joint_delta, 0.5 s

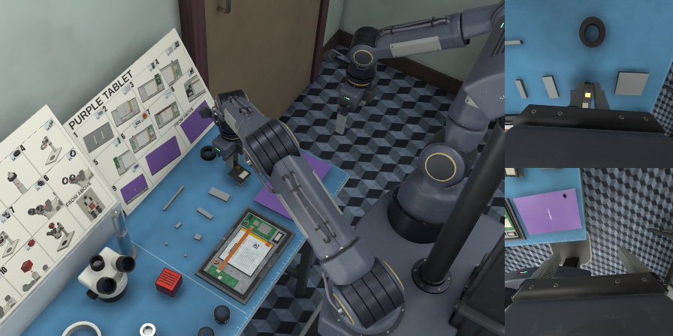R joints 1 -1 6 122 -23 62 17, 322 -240 1012, 0 0 -100, 0 -100 0, 110. L joints -26 69 1 63 -22 59 32, 557 -53 844, 0 0 -100, -11 -99 0, 17. Torso joints 513. Base. Camera -15 768 2161, 31 -51 -80, -84 -55 2

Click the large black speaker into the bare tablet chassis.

L546317471787484384501496 B500500500
